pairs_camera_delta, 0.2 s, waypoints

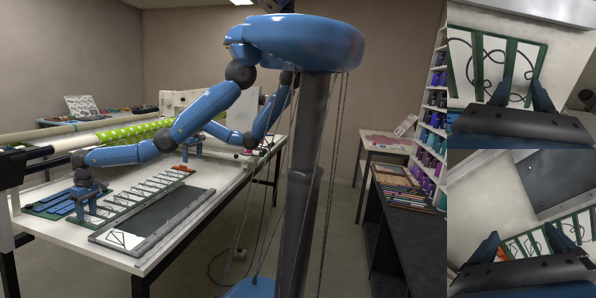R -168 51 1471, -5 97 25, -61 17 -77, 94. L -535 254 1069, -5 97 25, -40 21 -89, 45. Base. Camera 1422, 5 -97 -25

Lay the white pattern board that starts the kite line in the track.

R: position x=+0 y=+0 z=+0 | L: position x=-1 y=+7 z=+2 rotation rx=+0.0 ry=-0.1 rz=+0.1 | base forward=+0 left=+0 turn_left=+0.0
